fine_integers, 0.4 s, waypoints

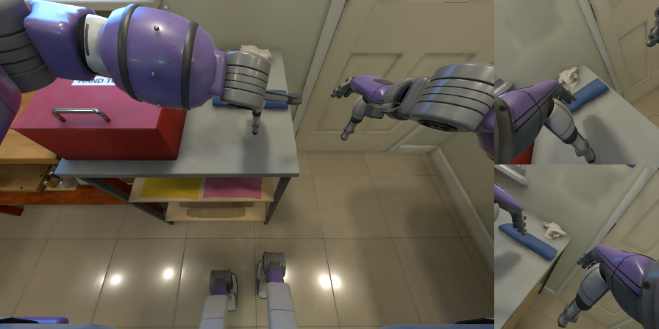R 464 -228 973, 17 11 -98, 98 2 18, 96, tips 15 -12 123, 22 106 124, 4 106 125, -13 107 121. L 501 -22 943, 9 -4 -100, -100 3 -9, 96, tips 15 12 123, 21 -104 125, 4 -107 125, -12 -107 121. Base. Head 0 62. Camera 140 0 1317, 47 0 -88, 0 -100 0
46377,-22824,97335,21472,22032,3088,9600,1512,-1207,12289,2150,10611,12383,449,10612,12496,-1254,10694,12144,50098,-2240,94300,-21543,22299,-1362,9600,1509,1216,12303,2135,-10404,12480,421,-10659,12526,-1225,-10670,12106,0,0,0,7,10815

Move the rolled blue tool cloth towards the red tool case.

46633,-22726,97274,21465,22032,3084,9600,1561,-1216,12323,2142,10593,12389,443,10593,12499,-1244,10747,12125,50278,-2140,94265,-21504,22300,-1421,9600,1493,1212,12307,2149,-10612,12457,425,-10670,12538,-1218,-10654,12110,10210,318,117,10,10813
